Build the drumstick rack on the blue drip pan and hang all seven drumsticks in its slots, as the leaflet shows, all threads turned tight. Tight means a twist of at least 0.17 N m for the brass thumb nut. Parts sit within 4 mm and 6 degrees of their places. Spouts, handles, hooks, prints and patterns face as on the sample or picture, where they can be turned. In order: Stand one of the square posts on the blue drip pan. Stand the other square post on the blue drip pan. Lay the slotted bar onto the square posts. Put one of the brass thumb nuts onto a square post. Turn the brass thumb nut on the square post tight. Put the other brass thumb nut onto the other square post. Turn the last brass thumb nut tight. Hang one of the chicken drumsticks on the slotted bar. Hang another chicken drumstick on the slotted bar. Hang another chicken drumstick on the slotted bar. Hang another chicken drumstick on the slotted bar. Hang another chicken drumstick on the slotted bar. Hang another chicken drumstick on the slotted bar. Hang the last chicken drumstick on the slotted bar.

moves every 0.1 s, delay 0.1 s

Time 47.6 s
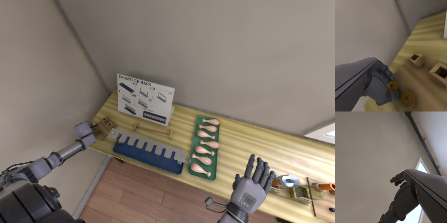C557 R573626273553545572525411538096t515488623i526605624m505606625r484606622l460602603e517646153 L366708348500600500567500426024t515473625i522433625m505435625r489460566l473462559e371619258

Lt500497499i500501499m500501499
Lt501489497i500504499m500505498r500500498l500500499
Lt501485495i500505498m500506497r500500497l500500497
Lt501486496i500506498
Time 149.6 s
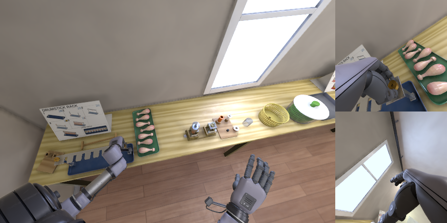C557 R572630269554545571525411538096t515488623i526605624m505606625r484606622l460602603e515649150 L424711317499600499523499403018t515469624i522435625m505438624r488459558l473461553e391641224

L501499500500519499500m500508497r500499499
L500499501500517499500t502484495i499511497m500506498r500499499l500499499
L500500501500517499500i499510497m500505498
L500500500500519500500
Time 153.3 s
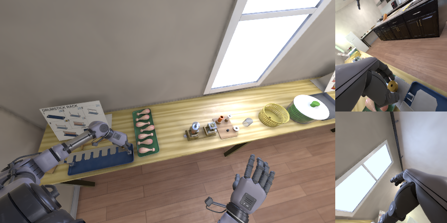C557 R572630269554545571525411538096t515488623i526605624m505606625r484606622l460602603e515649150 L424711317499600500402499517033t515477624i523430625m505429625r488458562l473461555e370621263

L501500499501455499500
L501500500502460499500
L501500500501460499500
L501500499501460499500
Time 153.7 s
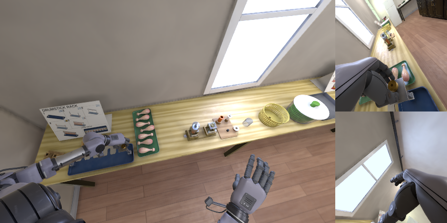C557 R572630269554545571525411538096t515488623i526605624m505606625r484606622l460602603e515649150 L423711317499600499413499451032t515477624i523430626m505430625r489460566l473462559e365618250

L501500499501460500500
L501500500501456501500
L501500501501450501500
L501501500501446501500
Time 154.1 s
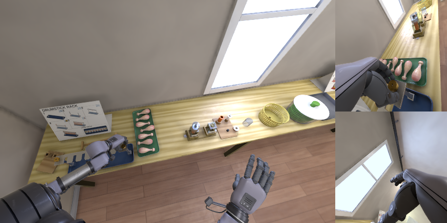C557 R572630269554545571525411538096t515488623i526605624m505606625r484606622l460602603e515649150 L424711317500600498457499410032t515477624i523430626m505430625r489460566l473462559e374629233

L501500500501447501500
L501500500501447501500
L501500500501446501500
L501500500500446501500
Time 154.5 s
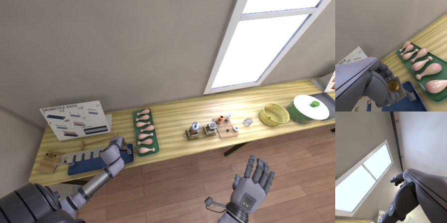C557 R572630269554545571525411538096t515488623i526605624m505606625r484606622l460602603e515649150 L424711317501600499536499407032t515477624i523430626m505430625r489460566l473462559e394643224

L501500500500445501500
L501500500500446501500
L501500500499447501500
L500499500499452501500
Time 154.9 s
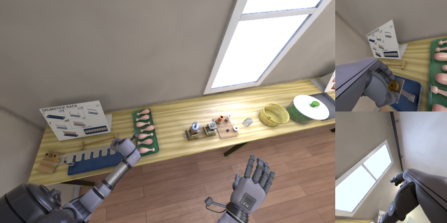C557 R572630269554545571525411538096t515488623i526605624m505606625r484606622l460602603e515649150 L424711317501600501592499461032t515477624i523430626m505430625r489460566l473462559e413652233

L501499500499462501500
L500499500499476501500
L500499500
hold
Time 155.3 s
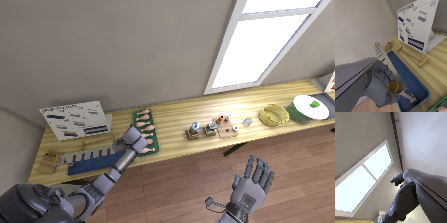C557 R572630269554545571525411538096t515488623i526605624m505606625r484606622l460602603e515649150 L424711317500600501599500517032t515477624i523430626m505430625r489460566l473462559e420653245

L500501499499500500500
hold
Lt500499500i500502500m500501500
L501500500t500496500i500505500m500504500
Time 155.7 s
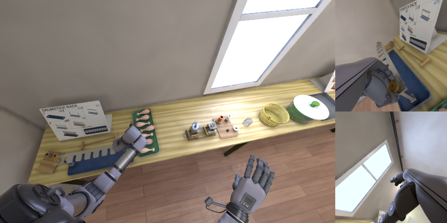C557 R572630269554545571525411538096t515488623i526605624m505606625r484606622l460602603e515649150 L424711317500600500598500518032t515477624i523430626m505430625r489460566l473462559e420653246

L501500501500502500500t500495500i499506500m500505500
Lt500495500i499506500m500505500
L500501500500502500500t500496500i500501500m500505500
L500501500500506500500i500503499m500501499
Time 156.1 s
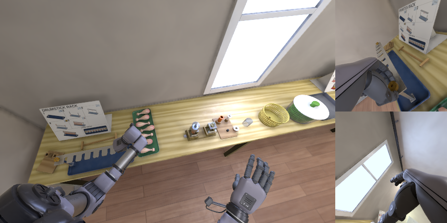C557 R572630269554545571525411538096t515488623i526605624m505606625r484606622l460602603e515649150 L424711317500600500599500516023t515473624i522435626m505435625r489460566l473462559e420653246

L500500500500511500500t502484495i499510497m500507497r500500498l500500498
L500500500500521500500t503474490i499515495m500511495r500500497
L500500500501532500500m500510496l500500497
L499500499501541499500t503474490i499516494m500511495r500500497
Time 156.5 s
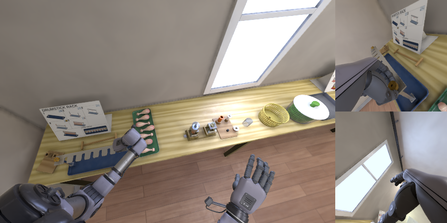C557 R572630269554545571525411538096t515488623i526605624m505606625r484606622l460602603e515649150 L424711317500600499600500497019t515470624i522435626m505437625r489460564l473462558e419653242

L499500500500548499500t503471488i499518493m500512494r500500497l500500498
L499500500500551500500t503468486i498520493m500514494l500500498
L500500500501553500500t504467485r500500497l500500498
L500500499501553499500m500513494l500500498
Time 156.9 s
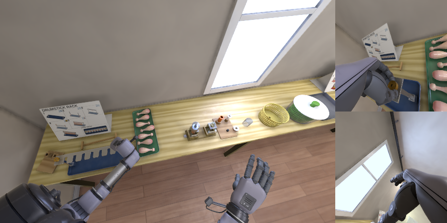C557 R572630269554545571525411538096t515488623i526605624m505606625r484606622l460602603e515649150 L424711317500600499576500435018t515470624i522436625m505438624r489460561l473462555e408650228

L499500500500552499500t504469486i498519493r500499497l500499498
L499500500500553499500t504471487m500513494l500499498
L500500500500552499500t504473489i499518494m500512495r500499498l500499498
L499499499500551499500i499517494m500511495r500499499
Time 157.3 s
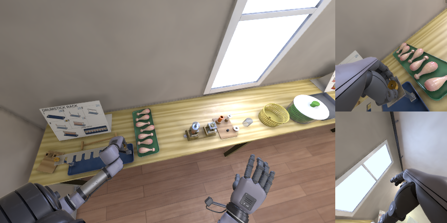C557 R572630269554545571525411538096t515488623i526605624m505606625r484606622l460602603e515649150 L424711317499600499507499400018t515470624i522435625m505437624r488459558l473461553e387639225

L499499500500548499500r500499499l500499499
L499500500500544499500t503473489r500498499l500499499
L499500500499541499500
L499500500499540500500
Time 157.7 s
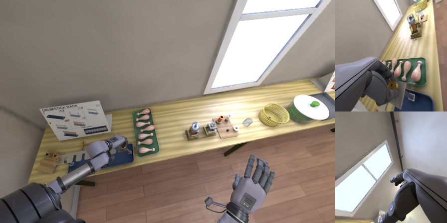C557 R572630269554545571525411538096t515488623i526605624m505606625r484606622l460602603e515649150 L424711317499600500439500421018t515470624i522435625m505438624r488458556l472460551e371626237

L499499500499536500500
L500499500499534500500
L500499500499528499500
L500499500499521499500
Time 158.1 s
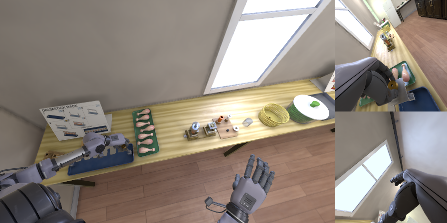C557 R572630269554545571525411538096t515488623i526605624m505606625r484606622l460602603e515649150 L424711317499600501406500465018t515470624i522435625m505438624r488457556l472460551e365617253

L500499500499517500500m500510496
L500499500499516500500t502476492i499516495m500509497
L500499500499517500500t501481494i499513496m500506498
L500499500499516500500t501482494
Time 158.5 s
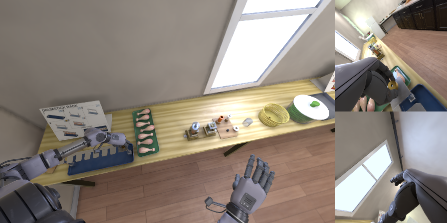C557 R572630269554545571525411538096t515488623i526605624m505606625r484606622l460602603e515649150 L424711317500600500400500493019t515470624i522435625m505437624r488457556l472460551e367617260

L500499500500516500500
L499499500500516500500
L499499501500516500500t502478492i499515495m500508496
L500499501500516501500t503472489i499518494m500511495
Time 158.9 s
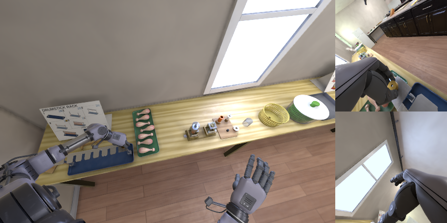C557 R572630269554545571525411538096t515488623i526605624m505606625r484606622l460602603e515649150 L424711317501600500402500518019t515470624i522435626m505437625r488457556l472460551e370620263

L500499500500517501500t503468486i498520493m500513494
L499499500500516500500i498520492m500513494
L499499500499516500500
L499499500499516500500
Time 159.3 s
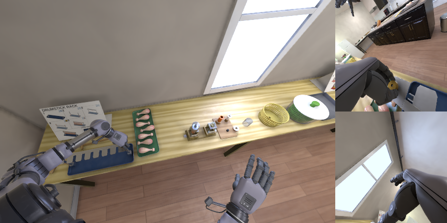C557 R572630269554545571525411538096t515488623i526605624m505606625r484606622l460602603e515649150 L424711317500600500409500541018t516469624i522435626m505437624r488457556l472460551e375625265

L500499500500516501500
L499499500500516501500t502470487i498519493m500512495
L499499500500513500500t501471488
L499499500500509500500
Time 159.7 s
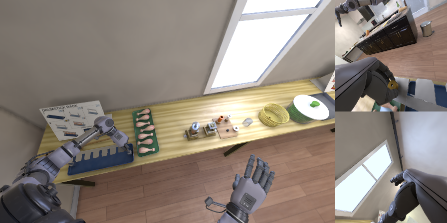C557 R572630269554545571525411538096t515488623i526605624m505606625r484606622l460602603e515649150 L424711317500600500421500562018t516469624i522435625m505437624r488457556l472460551e381630267

L499499500500507500500t501472488m500511495
L499499500500506501500t500473489i499518493
L499499500500506501500
L499499500500506500500
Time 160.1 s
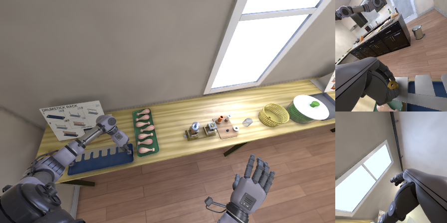C557 R572630269554545571525411538096t515488623i526605624m505606625r484606622l460602603e515649150 L424711317500600500429500570018t516469624i522435625m505437624r488457556l472460551e384632268

L499499500500506500500
L499499500500506500500t500472488i499519493
L499499500500506500500
L499499500500506501500
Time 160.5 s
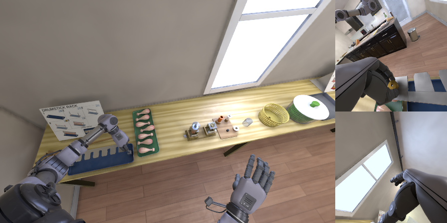C557 R572630269554545571525411538096t515488623i526605624m505606625r484606622l460602603e515649150 L424711317501600500435501576018t517469624i522435625m505437624r488457556l472460551e386633268

L499499500500506501500t499471488i498520493m500512495
L499500500500499500500
L499500500
hold
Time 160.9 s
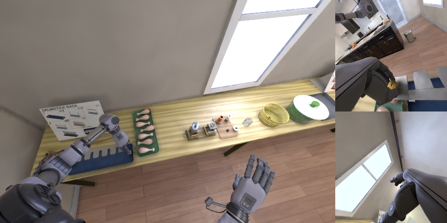C557 R572630269554545571525411538096t515488623i526605624m505606625r484606622l460602603e515649150 L424711317500600500438500578018t517469624i522435625m505437624r488457556l472460551e387634269

L500500500500500500500
hold
Lt499480493i499513496m500508497
L499499500t500495499i500503499m500502499
L499498500t500501500i500499500m500499500
hold
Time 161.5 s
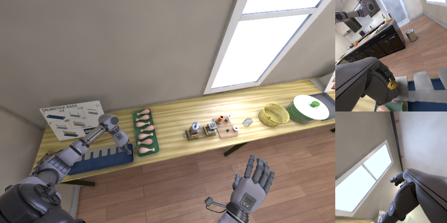C557 R572630269554545571525411538096t515488623i526605624m505606625r484606622l460602603e515649150 L424711317500600500437501577020t517470624i522434626m505437625r488457556l472460551e386633269

L499494499m500499500
L500484500500499501500t500500499i500499500
L503480503500495502500t500503500i500497500m500497500
L509492508501484507500t499508500i501493500m500493500r500502504l500501503
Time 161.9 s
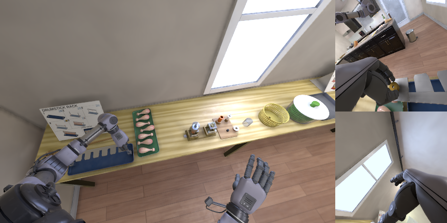C557 R572630269554545571525411538096t515488623i526605624m505606625r484606622l460602603e515649150 L424708317500600500436500577022t516471624i522433626m505435625r488457556l472460551e384631269

L515506512502474511500t499511501i501491500m500490500r500503506l501502505
L519513517504470511500t499512501i501490500m500488500r500503507l501502506
L520514521505468510500r500501506l500501505
L522514522505467509500r500500504l500500504
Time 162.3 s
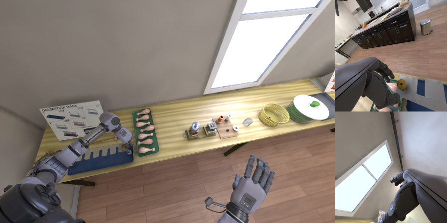C557 R572630269554545571525411538096t515488623i526605624m505606625r484606622l460602603e515649150 L429708322486599501415488552042t515481624i523424626m505425625r489460561l473462555e386634268

L521513520504467508500l500500502
L520513517504466507500r500500501
L518515513503466507500r500500501
L515517509502466506500
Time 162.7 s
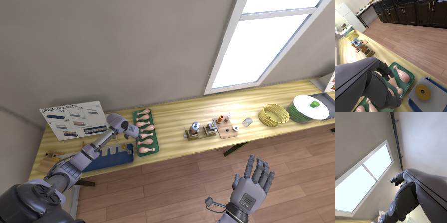C557 R572630269554545571525411538096t515488623i526605624m505606625r484606622l460602603e515649150 L437714331474597496403475503051t515486625i523420626m505420625r489460565l473462559e397642265

L512517505502466506500
L507518501502466506500
L505519498502466506500
L503519495502466505500
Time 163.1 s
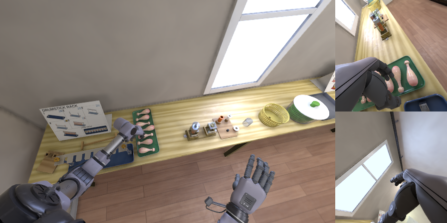C557 R572630269554545571525411538096t515488623i526605624m505606625r484606622l460602603e515649150 L443721333471594483417467455051t515486625i523420626m505420625r489460566l473462559e408648259

L503518493503467505500
L504518492505466504500
L506518491506465503500
L507518489507466502500
